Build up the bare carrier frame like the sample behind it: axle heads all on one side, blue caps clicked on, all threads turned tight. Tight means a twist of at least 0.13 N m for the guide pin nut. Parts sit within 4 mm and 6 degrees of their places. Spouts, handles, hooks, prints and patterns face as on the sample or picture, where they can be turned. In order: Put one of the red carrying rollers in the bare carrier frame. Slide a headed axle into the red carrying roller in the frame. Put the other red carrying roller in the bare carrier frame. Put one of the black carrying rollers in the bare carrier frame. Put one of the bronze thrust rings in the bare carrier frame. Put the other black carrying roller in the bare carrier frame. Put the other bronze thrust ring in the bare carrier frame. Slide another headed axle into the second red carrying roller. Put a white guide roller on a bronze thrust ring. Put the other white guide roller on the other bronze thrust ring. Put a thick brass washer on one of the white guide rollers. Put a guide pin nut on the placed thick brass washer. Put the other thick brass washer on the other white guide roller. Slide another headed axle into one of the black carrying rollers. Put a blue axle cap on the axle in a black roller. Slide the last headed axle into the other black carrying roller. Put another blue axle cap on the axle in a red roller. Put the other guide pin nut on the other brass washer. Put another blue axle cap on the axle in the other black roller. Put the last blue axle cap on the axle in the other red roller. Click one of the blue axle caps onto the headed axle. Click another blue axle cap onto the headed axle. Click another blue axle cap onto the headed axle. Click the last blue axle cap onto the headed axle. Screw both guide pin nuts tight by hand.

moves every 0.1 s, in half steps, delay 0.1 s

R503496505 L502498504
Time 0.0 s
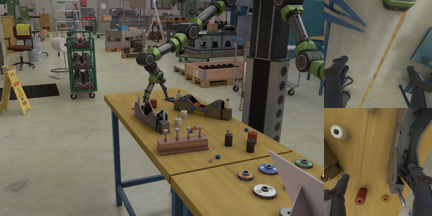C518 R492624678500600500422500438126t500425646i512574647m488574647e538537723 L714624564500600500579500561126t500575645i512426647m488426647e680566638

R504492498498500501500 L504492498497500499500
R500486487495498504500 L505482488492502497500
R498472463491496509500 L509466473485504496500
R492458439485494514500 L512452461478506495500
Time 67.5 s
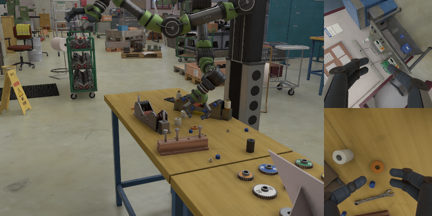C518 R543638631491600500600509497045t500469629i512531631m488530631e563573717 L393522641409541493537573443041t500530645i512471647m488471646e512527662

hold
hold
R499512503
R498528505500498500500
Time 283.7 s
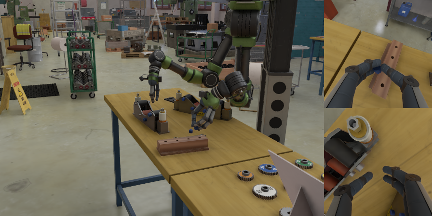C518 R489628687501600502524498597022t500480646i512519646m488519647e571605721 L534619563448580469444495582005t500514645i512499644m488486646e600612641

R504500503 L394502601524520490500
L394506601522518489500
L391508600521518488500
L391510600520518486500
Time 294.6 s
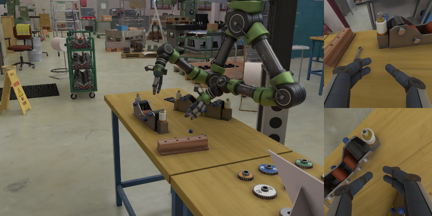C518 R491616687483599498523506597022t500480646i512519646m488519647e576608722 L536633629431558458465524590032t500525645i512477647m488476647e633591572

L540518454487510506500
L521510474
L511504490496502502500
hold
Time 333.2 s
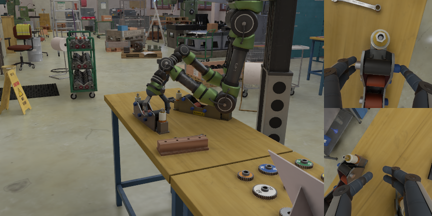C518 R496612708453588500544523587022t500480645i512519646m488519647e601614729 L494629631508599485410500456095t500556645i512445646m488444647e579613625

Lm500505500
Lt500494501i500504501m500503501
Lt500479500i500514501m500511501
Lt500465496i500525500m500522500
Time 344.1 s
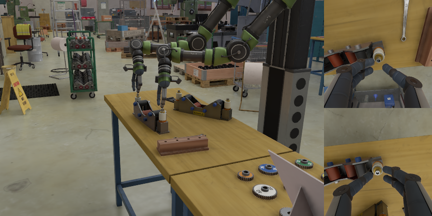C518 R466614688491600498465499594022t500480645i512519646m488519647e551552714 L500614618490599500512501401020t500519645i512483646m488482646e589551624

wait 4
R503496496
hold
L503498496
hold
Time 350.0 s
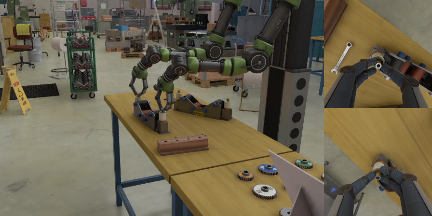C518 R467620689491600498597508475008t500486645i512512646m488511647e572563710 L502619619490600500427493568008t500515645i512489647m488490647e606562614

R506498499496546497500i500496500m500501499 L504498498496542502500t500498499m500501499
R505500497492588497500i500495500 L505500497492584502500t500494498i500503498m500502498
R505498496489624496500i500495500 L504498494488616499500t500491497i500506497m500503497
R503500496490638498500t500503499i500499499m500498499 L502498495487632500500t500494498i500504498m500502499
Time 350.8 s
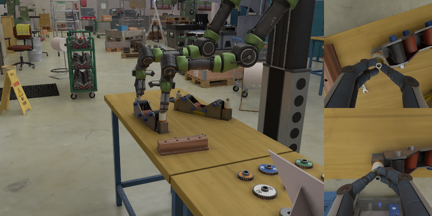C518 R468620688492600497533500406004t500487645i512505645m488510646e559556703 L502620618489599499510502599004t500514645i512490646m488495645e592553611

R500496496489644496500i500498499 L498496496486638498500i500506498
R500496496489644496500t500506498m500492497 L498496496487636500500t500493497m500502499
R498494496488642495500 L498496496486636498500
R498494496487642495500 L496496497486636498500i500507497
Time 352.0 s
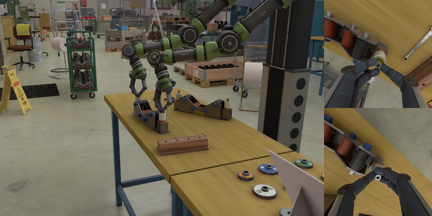C518 R466620687492600500413493549001t500487645i512501644m488509646e539542709 L500619618489599501565507424002t500512644i512490646m488498644e579543623

R500496504484644499500 L503498505485636501500
R501496506484644499500 L504498505486638503500
R503496505485646501500 L504498505486638503500
R504496505487646500500 L506498504486636503500
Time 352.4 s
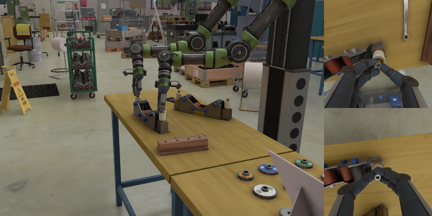C518 R465620687492600499466498594001t500487645i512501644m488509646e551553714 L499619618490600501504501400002t500512644i512490646m488498644e592553624

R504496505487646500500 L506498504486636503500
R506496504487644500500t500508497 L508498503486636503500
R506496504487640502500 L507498501487634504500
R506496504488634503500 L509498500487626504500
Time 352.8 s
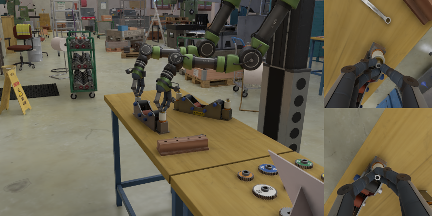C518 R466620688494600499554504584001t500486645i512501644m488509646e565561715 L500619619491600501426494433002t500513645i512490646m488498644e604561621

R505496502491600504500 L506498499489594505500
R503494501494558505500m500494498 L504498498493554504500
R502494499498524505500
hold
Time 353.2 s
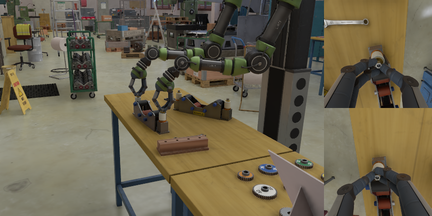C518 R466620689493600498592507538001t500486645i512501644m488508646e572563714 L501619619490599499402490485002t500512645i512490646m488498644e611563619

L502498499501502502500
hold
Ri500499500m500492497
R503496501
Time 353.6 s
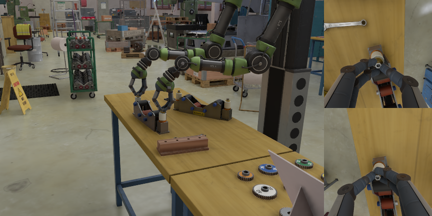C518 R466620689492600498593509535001t500487645i512501644m488509647e573564713 L501619619489599500401489488002t500512644i512490646m488498644e611563618

L502498499500500500500
hold
R503496501500500500500
R503494501
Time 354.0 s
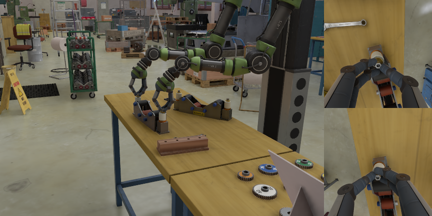C518 R466620689491600498593509535001t500487645i512500644m488509647e573564713 L501619619489599500401489488002t500512644i512490646m488498644e611563618

hold
hold
hold
Rt500505499m500495498 Lt500497499i500505499
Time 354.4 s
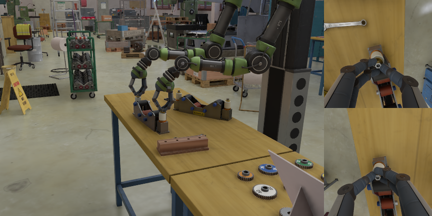C518 R466619689492600498593508535001t500487645i512500644m488509647e573564713 L501619619489599500401489488001t500512644i512489646m488498644e611563618

Rt500501500m500499500 Lt500499500i500501500
Rt500499500i500501500m500501500 Lt500501500i500499500m500499500
Rt500497499i500503500m500502499 Lt500503500i500498500m500497500
Rt500496499i500505500m500503499 Lt500504499i500497499m500495500
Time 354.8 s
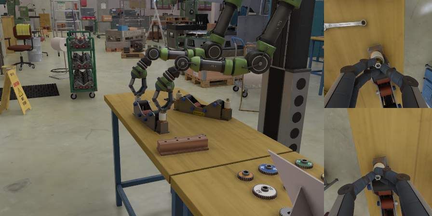C518 R466619689492600498593509535002t500486646i512500644m488511647e573564713 L501619619489599500401489488003t500513645i512488647m488498644e611563618

Rt500494500i500510501m500507500 Lt500505500i500495500m500491501
Rt500496500i500513502m500506500 Li500495500m500490502
Rt500499500i500511502 Lt500502501m500491502
Rt500501500i500508502 Li500499500m500493502
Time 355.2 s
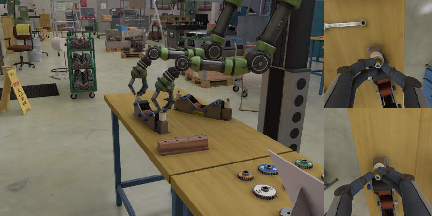C518 R466619689491600498593509535014t500481645i512509645m488516647e573564714 L501619619489599500401489488014t500517645i512484646m488490645e611563618

L504498500
hold
hold
R502498499500486500500i500501500 L502498499502486499500
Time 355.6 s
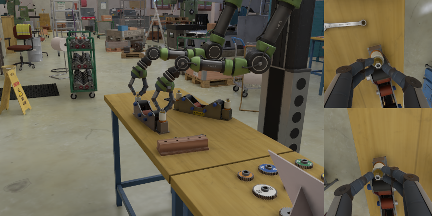C518 R466619689492600498593509535018t500482645i512516647m488518647e573564714 L501619619489599500401489488018t500518645i512483646m488483647e611563618

R502498499504450500500 L500498500506450499500
R500498500507412501500 L497498499508412498500
R497498499510384502500 L497498499511382499500
R495498498511368504500 L495498498512368501500
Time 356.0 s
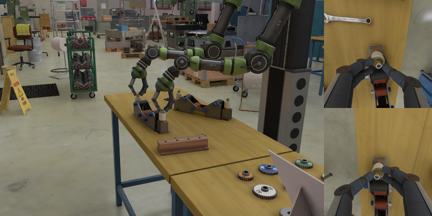C518 R467619689492600499584507554019t500482645i512517647m488518647e571563714 L501619619490600500406491467018t500518645i512483646m488483647e609563619

R496498495509360505500 L496496495512360501500
R496496493509356505500 L495496494512358501500
R498494492509356505500 L498496492512356501500
R500494491511356504500 L498496492512356501500
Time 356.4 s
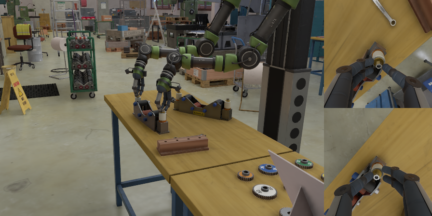C518 R466620689492600499534504594019t500482645i512517647m488518647e561558715 L500620619490600501446495416018t500518645i512483646m488483647e599558623

R503496492511358504500 L503496492513356500500
R505496493512358501500 L505494491513358500500
R507496492512358501500 L507494492514358497500
R510494493512358501500 L507494492514358497500
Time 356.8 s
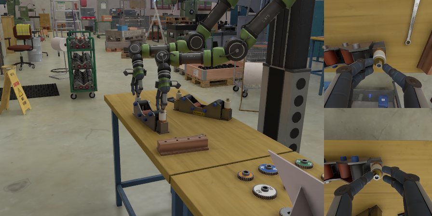C518 R465620688491600498447496585019t500482645i512517647m488518647e547549713 L499620618489599500533504406018t500518645i512483646m488483647e585548624

R511494495512358501500 L509496491514358497500
R511496495512358501500 L510496493514358497500
R512496497513358503500 L513496494514358497500
R512496497513358503500 L512496497514358497500
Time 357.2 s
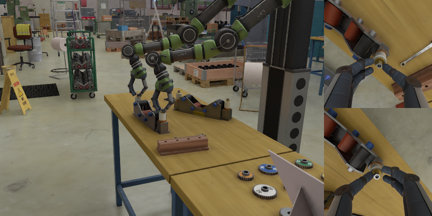C518 R466619687491600498402491520019t500482645i512517647m488518647e536539707 L500620617489599500590510458018t500518645i512483646m488483647e574538621

R513496498514356502500 L513496498515358499500
R512496501514356502500 L513496498515358499500
R513496503514358502500 L513498500515358499500
R511496504513358503500 L512498501515358499500
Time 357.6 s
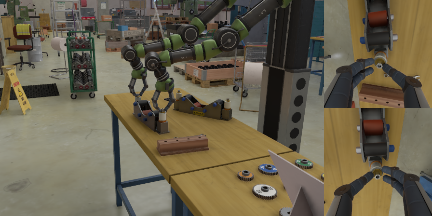C518 R467620687491600497418491443019t500482645i512517647m488518647e538539701 L501619617489599499592511537018t500518645i512483646m488483647e574539614

R509498505515358504500 L509498505515358499500
R508498507515358504500 L507498505516358501500
R506498508515358504500 L508498507516358501500
R504498509513358505500 L506498508516358501500
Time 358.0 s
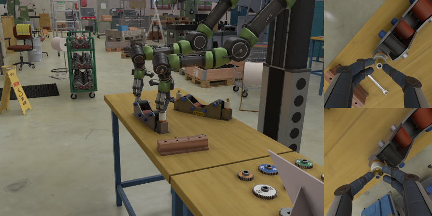C518 R468619687492600497484496401019t500482645i512517647m488518647e551550701 L501620617490599499538505592018t500518645i512483646m488483647e586549611

R504498507513358505500 L506498508516358501500
R501498506513364505500 L503498510516366501500
R501496506511402504500 L504498507512404501500
L500498504507446501500
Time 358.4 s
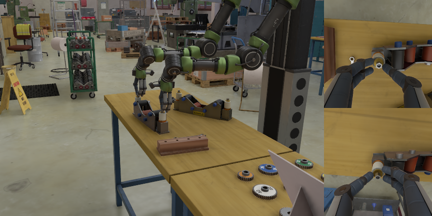C518 R468619688492600498559503420019t500482645i512517647m488518647e564559705 L502619618490600499460497592018t500518645i512483646m488483647e601559612

R501498502501480502500
hold
hold
hold
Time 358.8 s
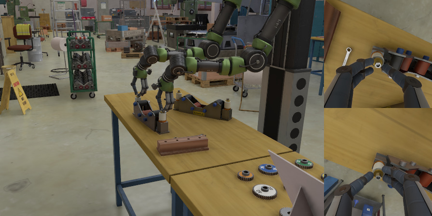C518 R467619689492600498577505436019t500482645i512517647m488518647e568561707 L502619619490599500440494580018t500518645i512483646m488483647e604560613

L504498500
hold
hold
hold
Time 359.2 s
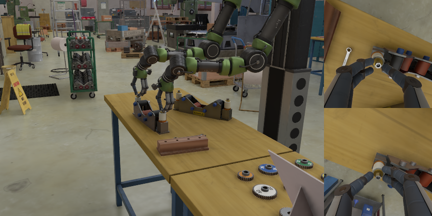C518 R467619689492600498577505436019t500482645i512517647m488518647e568561707 L502619619490599500440494580018t500518645i512483646m488483647e604561613

hold
hold
hold
R502498499
hold
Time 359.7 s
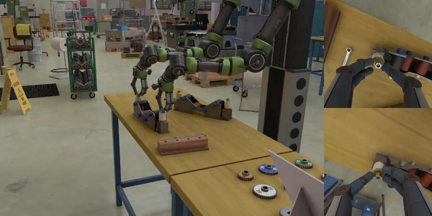C518 R467619689492600498577505436019t500482645i512517647m488518647e568561707 L502619619490599500440494580018t500518645i512483646m488483647e604561613

R502500499
hold
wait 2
R502498499500496500500t500504500i500496500m500496500 L503498501501494502500t500496500i500504500m500504500
R503498501503490501500i500495500m500495500 L503498501503486501500m500505500
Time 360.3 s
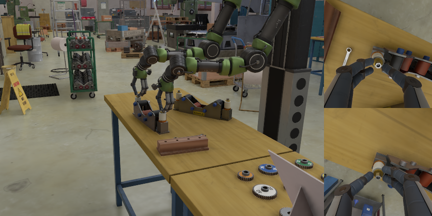C518 R467620689492600498577505436019t500482645i512517647m488518647e568561707 L502619619490599500440494580018t500518645i512483646m488483647e604561613

R503498501503486501500t500504500i500495500 L503498501503480501500t500496500i500505500m500505500
R504498500503484501500t500504500i500495500m500495500 L503498501502478499500t500496500i500505500m500505500
R503498501500484500500t500504500i500495500m500495500 L503500501502480499500t500496500i500505500m500505500
R503498501500486500500t500505500i500495500m500495500 L503500501502480499500t500501500i500505500m500505500
